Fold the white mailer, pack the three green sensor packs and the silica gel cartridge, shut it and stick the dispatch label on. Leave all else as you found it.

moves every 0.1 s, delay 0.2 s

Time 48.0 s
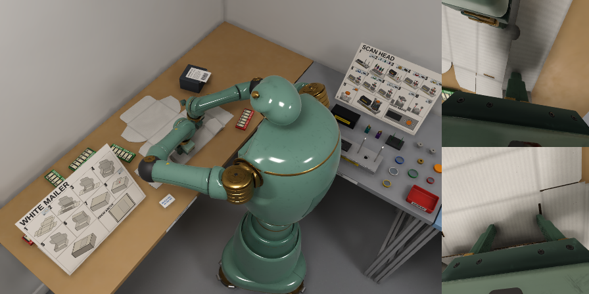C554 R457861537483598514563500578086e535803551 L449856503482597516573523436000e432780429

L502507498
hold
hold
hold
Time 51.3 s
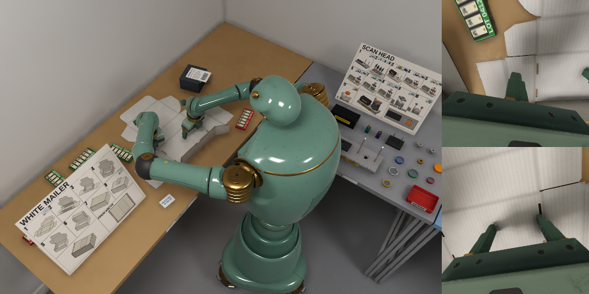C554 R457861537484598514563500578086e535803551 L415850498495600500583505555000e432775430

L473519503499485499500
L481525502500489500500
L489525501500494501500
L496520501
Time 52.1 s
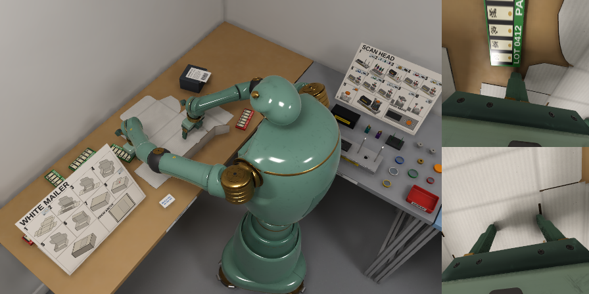C554 R457861537483598514563500578086e535803551 L402862500497600498565504575000e439785442

L503501508500503501500
L505501510
L505500509500501500500
L504497506504500497500
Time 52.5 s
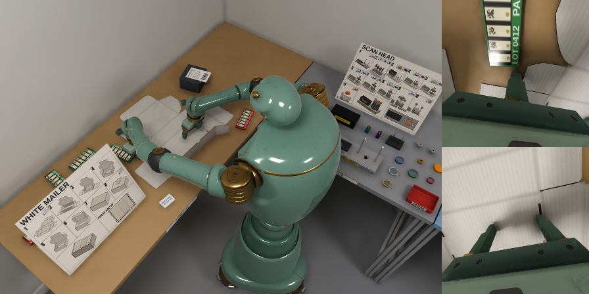C554 R457861537483598514563500578086e535803551 L403862501496600498567504574000e440785443

L504493506508500493500
L505491506512501490500
L506490507514501488500e492498483
L507490508516500487500
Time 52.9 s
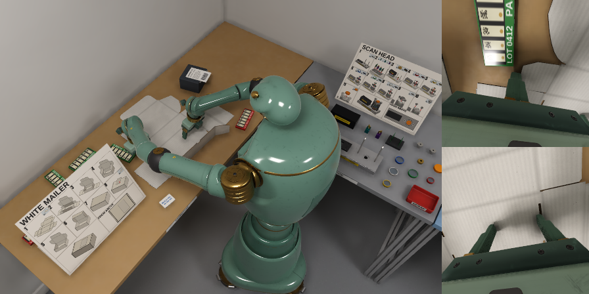C554 R457861537484598514563500578086e535803551 L403860503502600504567496574000e438784440

L508490510516500487500
L510490511513501489500
L512490514510501492500
L514491517507501494500
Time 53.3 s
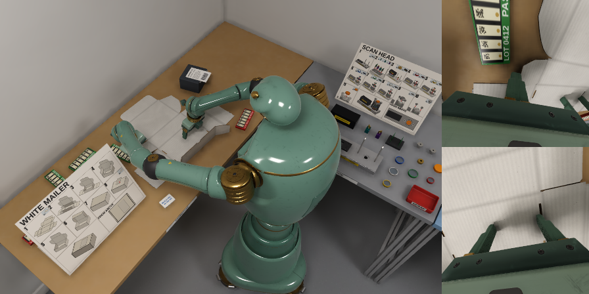C554 R457861537484598514563500578086e535803551 L405856504519595523564470571000e435785434

L515492519505501495500
L512492517502500499500
L511491517500499503500
L511491519498499506500
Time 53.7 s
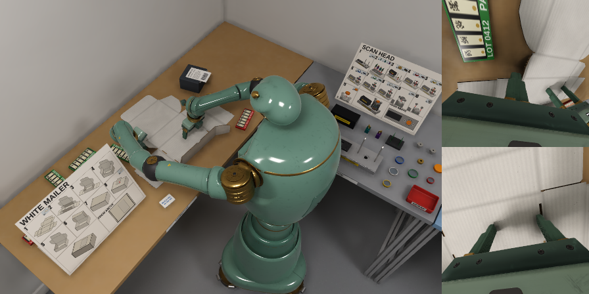C554 R457861537484598513563500578086e535803551 L410852510526592531562460567000e435785434

L511491520497499507500
L513495521497499507500
L515501520497499507500
L515507520498499508500e505494514
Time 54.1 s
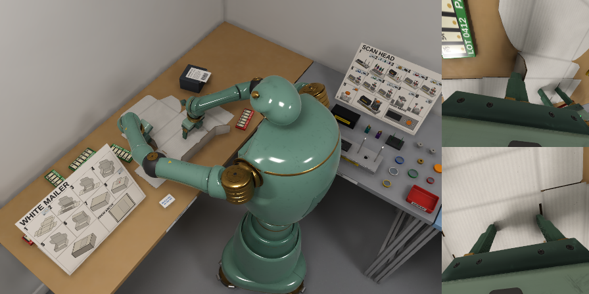C554 R457861537484598514563500578086e535803551 L415848517517594528564467569000e436781437

L515512519498499508500
L512516516497499508500
L510519513497499507500
L507520509496499506500
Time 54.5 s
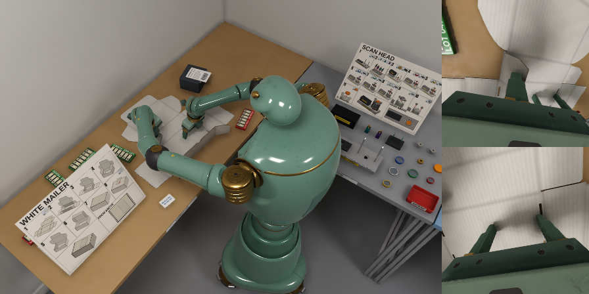C554 R457861537484598514563500578086e535803551 L421851525506596526566477571000e439780444

L505518506495500505500
L502512503496500503500
L500503500497500502500
L496488496497500503500
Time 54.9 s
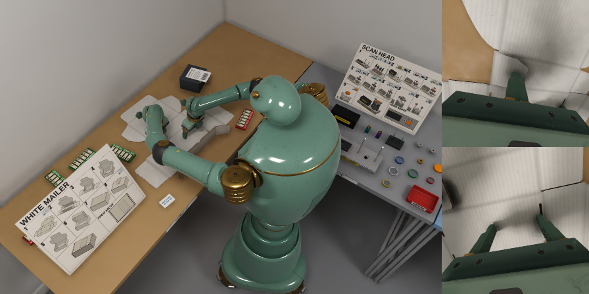C554 R457861537484598514563500578086e535803551 L424859528498598520567487573000e444783450

L493475493496500504500
L488469488496500505500
L485470485496500504514
L482470487497500504509
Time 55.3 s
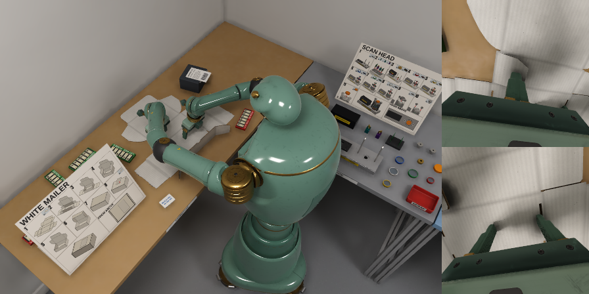C554 R457861537484598514563500578086e535803551 L423852526492598516567494574000e441777448

L481472493497500503540
L483482497497500501534
L485496498
L489512500
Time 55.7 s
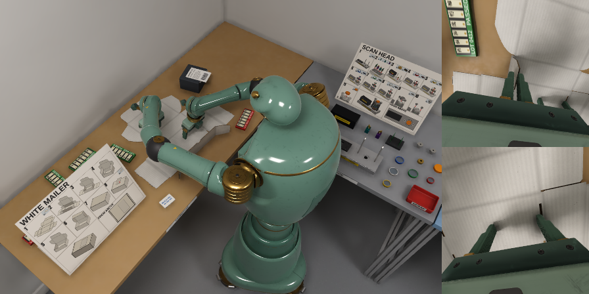C554 R457861537484598514563500578086e535803551 L415841522487598511568501574029e439771446

L493522501500500501486
L497525502
L498522501
L499514500
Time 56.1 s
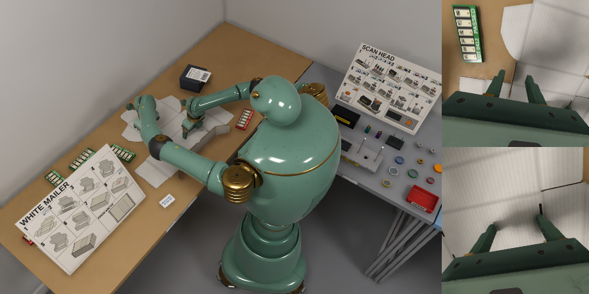C554 R457861537484598513563500578086e535803551 L411846522486599510568502574030e441776449

hold
hold
L499500501500500500470
hold
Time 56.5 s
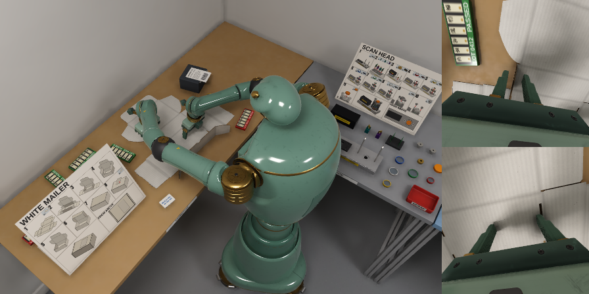C554 R457861537484598514563500578086e535803551 L411850522486599510568502574030e442778449

hold
hold
L499500499
L499500499500500500500
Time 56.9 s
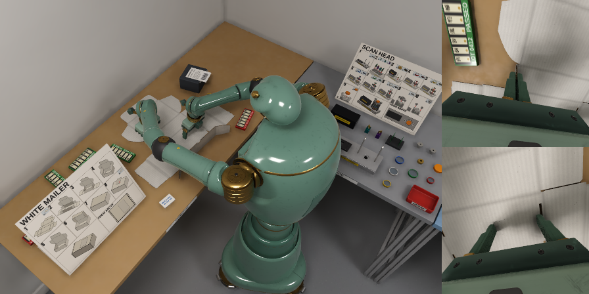C554 R457861537484598513563500578086e535803551 L412850522487599511568501574002e442778450

hold
hold
L502497498499500500506e498493498
L506494496500501501500
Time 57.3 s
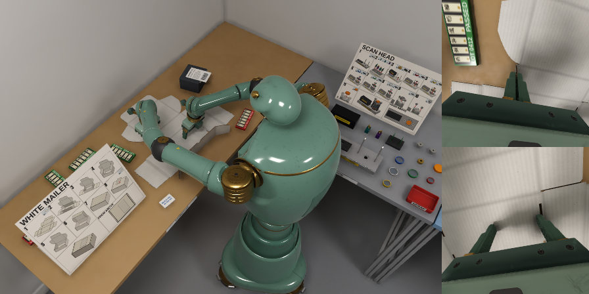C554 R457861537484598513563500578086e535803551 L412850522487598511568501574002e442778449

L510491494
L513490491
L517490488500501499500
L520492486501501499500
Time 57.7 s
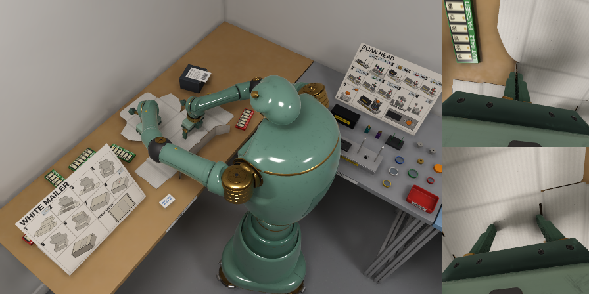C554 R457861537484598513562500578086e535803551 L414848520485598512567502574003e438774444

L522495485501501499500
L523499485500501499500
L524503484500501499500
L524508484
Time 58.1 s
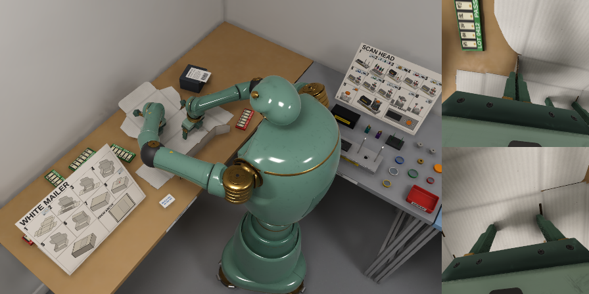C554 R457861536484598513562500579086e535803551 L420845514483597514567501574003e434769436

L523513485500502498500
L521516486500502499500e497502491
L518519489500501499506e498504493
L514519492e499507496
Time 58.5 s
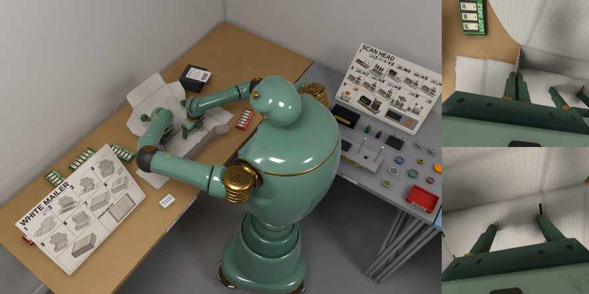C554 R457861536484598513562500579086e535803551 L428847507481597516567501574003e432768430

L509519495e500509499
L504518499
L501520501
L500522502
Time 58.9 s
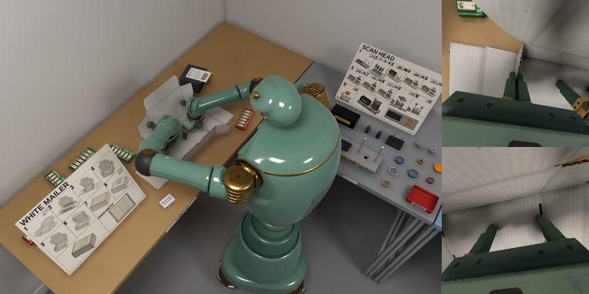C554 R457861536483598513562500579086e535803551 L433853503481597516567501574003e431770429

L499520502
L499517503
L499514503
L499513502
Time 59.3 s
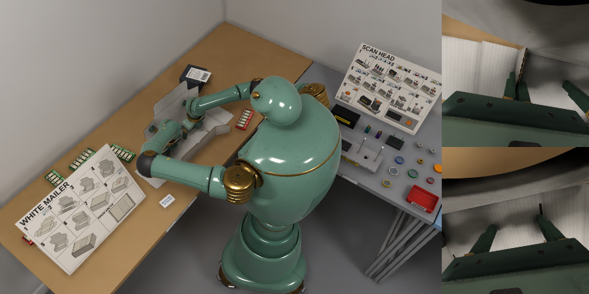C554 R457861536483598514562500578086e535803551 L433859504482597516567501574003e432773430

L499510502
L500508502500502499506
hold
hold
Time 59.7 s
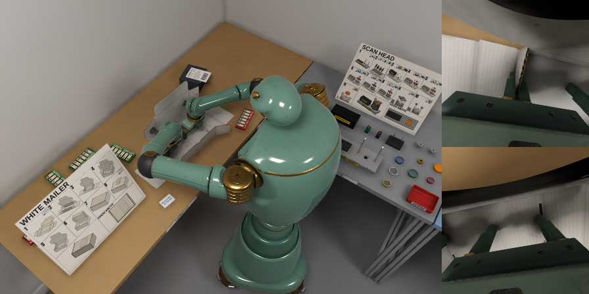C554 R457861536483598514563500578086e535803551 L433861504482597516567501574003e432775431

hold
hold
R513491504499500499505 L499506501500501499490
R526475507499500498508
R538467512498500498500
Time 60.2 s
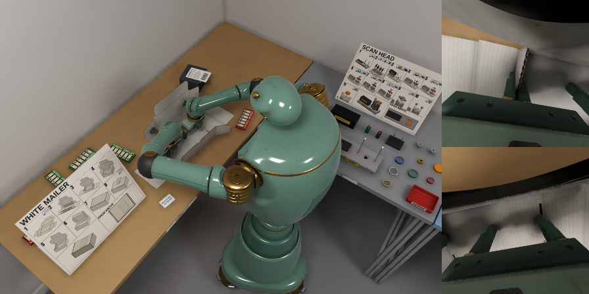C554 R459860537484598513563500578091e536803553 L433861504482597516568500574003e432775431

R546472514497500496505
R551476516496501495500
R552476517496501495506
R552477516497501495500
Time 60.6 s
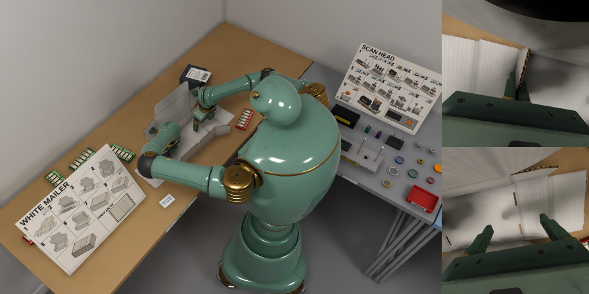C554 R477848542487599510563500578099e550797565 L433861504482597516568500573002e432775430

R552478514497501494503
R552484504496501493500
R550493492495501493500
R539512480495500493500
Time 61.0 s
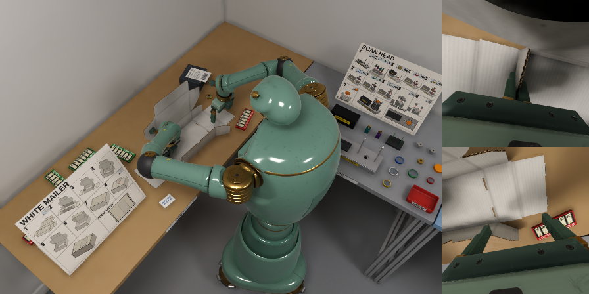C554 R498839546493600506564500577108e568789574 L433861504482597516568500573002e432775430

R526530477496500494500e510518495
R512542489
R503543505
R497529521499500499500
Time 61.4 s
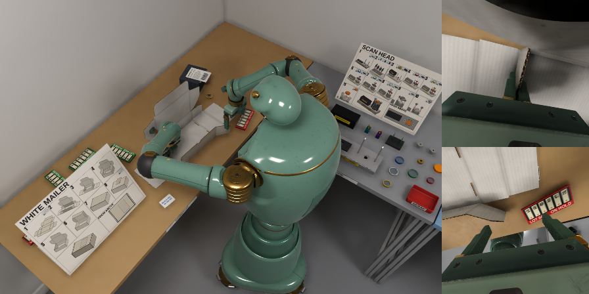C554 R510849539499600501564500577108e574794573 L433861504482597516568500573002e432775431

R492511531
R486501532
R481501527
R474501520
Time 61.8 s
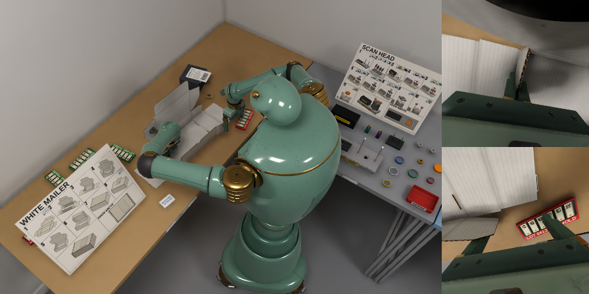C554 R507857549501600500564500577108e576797572 L433861504482597516568500573002e432775430

R470501513
R466501504
R465502496
R467502488 L501506500
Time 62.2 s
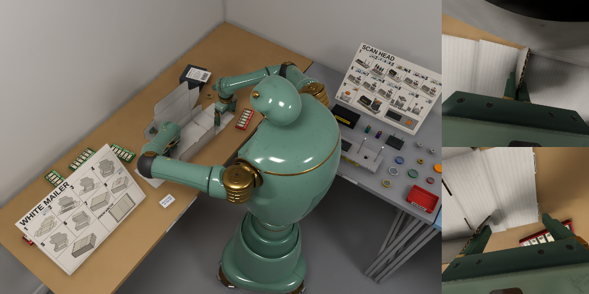C554 R496857555501600500564500577107e566798570 L433861504482597516568500574002e432775430

R473502482
R480502477
R486502474
R494503472
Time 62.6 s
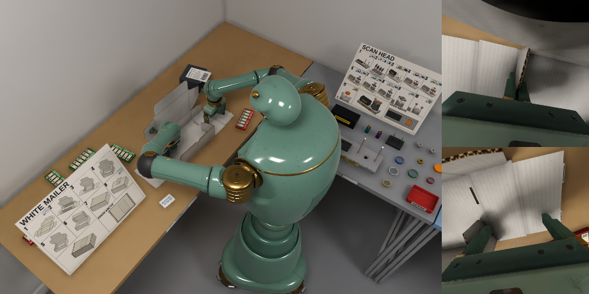C554 R484858549501600500564500577107e554799566 L433861504482597516568500574002e432775430

R499503471
R503502476
R505501484
R504500492
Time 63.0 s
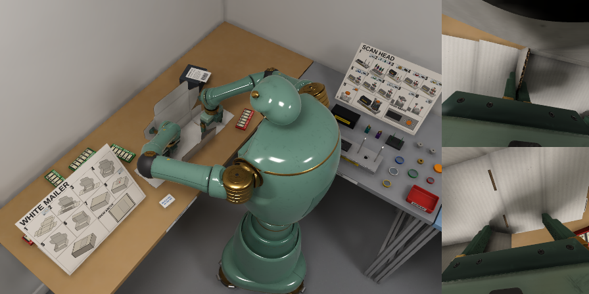C554 R483859537500600500564500577107e550800563 L433861504482597516568500573002e432775430

R501500499
R496500510
R494499522e502501501
R497498530
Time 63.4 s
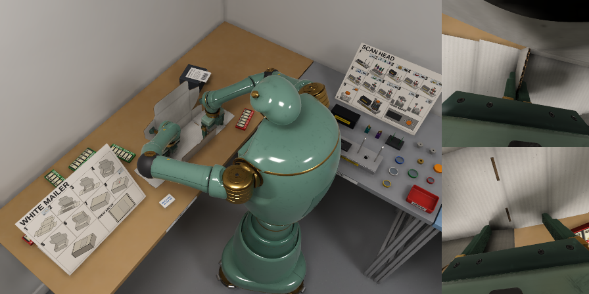C554 R484859537500600500564500577108e551800563 L433861504482597516568500573002e432775431

R504497532
R512496530
R519497530500500501500
R518498535501500505500
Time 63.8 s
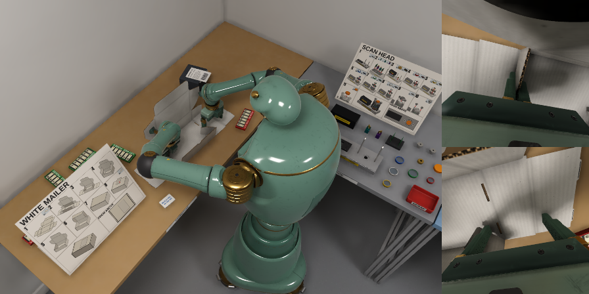C554 R485858549501600500564500577108e555799566 L433861504482597516568500573002e432775430

R511498542502501510500
R500497549504501514500
R490495553506501515500
R476494552508501515500
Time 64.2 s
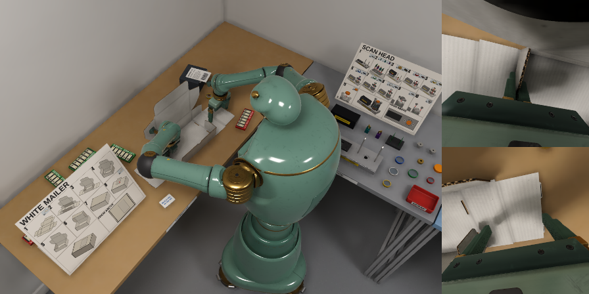C554 R490857566488599503565506576108e569799570 L433861504482597516568500573002e432775430

R465494546510501514500
R460496529509501512500
R465499511508501510500
R485502495506501507500
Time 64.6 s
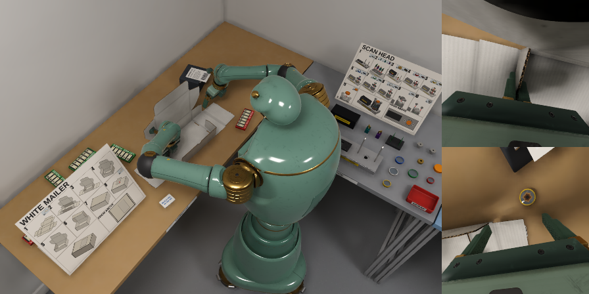C554 R478855584470594514564509576108e567800569 L433861504482597516568500573002e432775430

R507505483
R518507474
R519509467
R512508463500500500500
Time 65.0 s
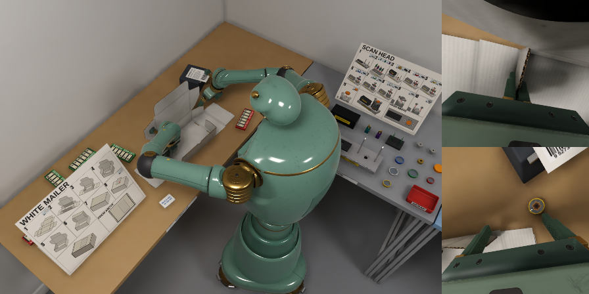C554 R478856579464591520564509576108e570802568 L433861504482597516568500573002e432775430

R503506461501500500500
R494502461502500498500
R486498464504500497500
R480498471503500497500
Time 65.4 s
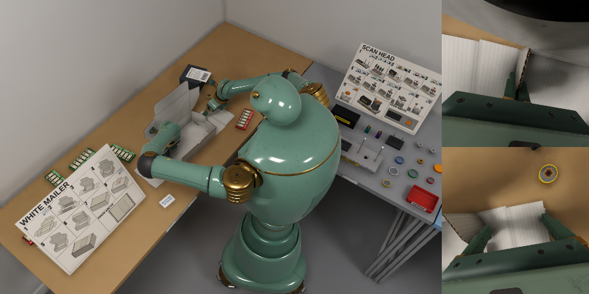C554 R480858563465591521565507576107e570806566 L433861504482597516568500573002e432775430

R475499476
R471500485
R468500492
R473500498
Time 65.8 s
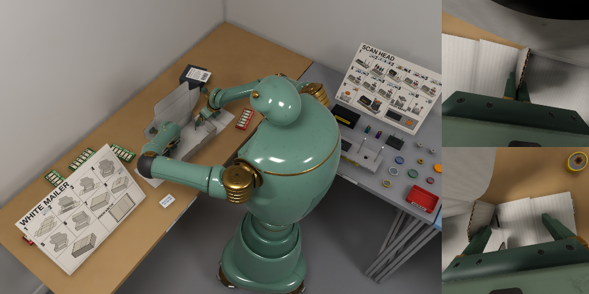C554 R470858554468592524565503576107e557808562 L433861504482597516568500573002e432775430

R481500501
R491499503
R499499501
R511500499
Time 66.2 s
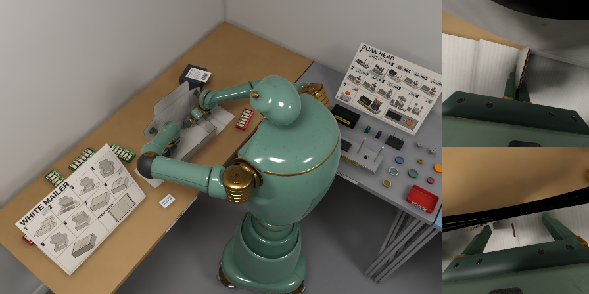C554 R462858553468592524565503576108e550808558 L433861504482597516568500573002e432775430

R522501499500500499500
R529500504496500495500
R532500511492499491500
R528500519494499492500
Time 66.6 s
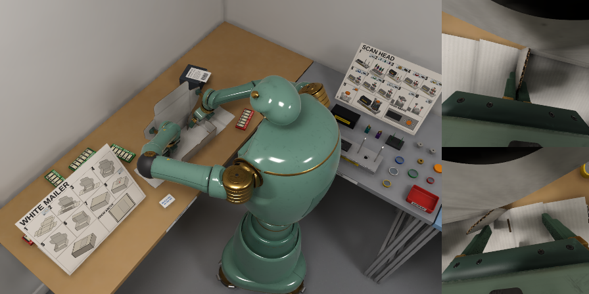C554 R470858553470593522565503576108e556808561 L433861504482597516568500573002e432775430

R525500524497500495474
R521497519496501492500
R518494511493500486462
R517491509492500483500
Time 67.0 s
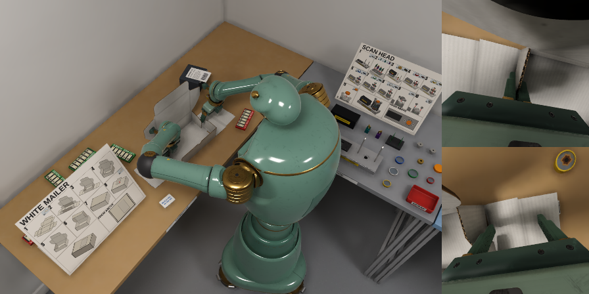C554 R481857561479597515565502576082e563805566 L433861504482597516568500573002e432775430

R520492512492500484467
R526496522494500488500
R530501531496500492478
R529509533
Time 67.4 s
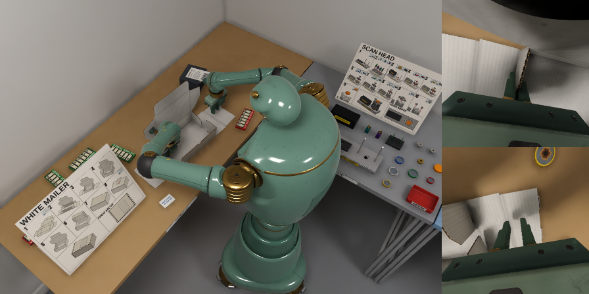C554 R489854567499600504564497576020e562799569 L433861504482597516568500573002e432775430

R525517529
R515520517
R505518507
R500511501
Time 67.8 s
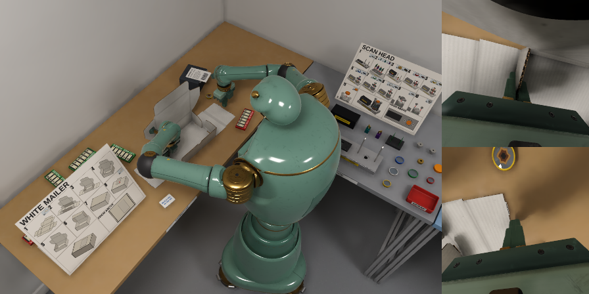C554 R500860578503600502564497576000e570800570 L433861504482597516568500573002e432775430

hold
hold
R500501495500501500500
R500500491500502500500
R499500490
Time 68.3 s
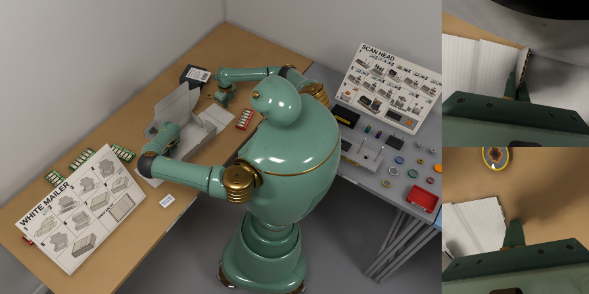C554 R500862578502600502565497576000e570801570 L433861504482597516568500573002e432775430

R497499493
R496496495496500503500
R496492497492500506500
R496490496488500510500
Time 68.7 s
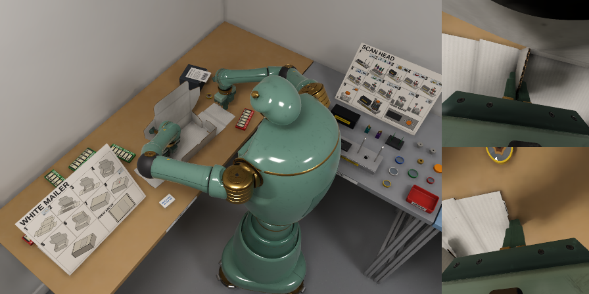C554 R499862575502600502566497575000e571801570 L433861504482597516568500573002e432775430

R495489494486500512500
R494489493485500513500
R492488492485500513500
R491488490486500512500
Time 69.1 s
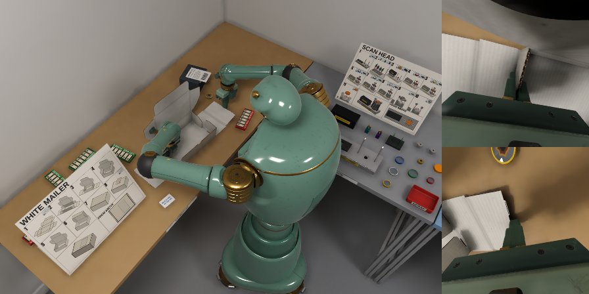C554 R499858574488598486565518574000e577800570 L433861504482597516568500573002e432775430

R489489488487500511500
R486491485488500510500
R484494482489500509500
R485499483490500508500
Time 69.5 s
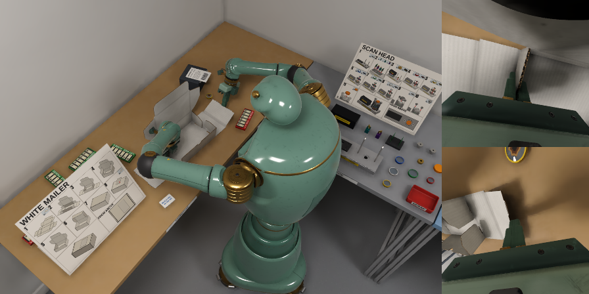C554 R496853571473591469560541568000e581801570 L432861504482597516568501573002e432775430

R487504485491500508500
R488506487493501507500
R490506489495501505514
R490501489497501504509
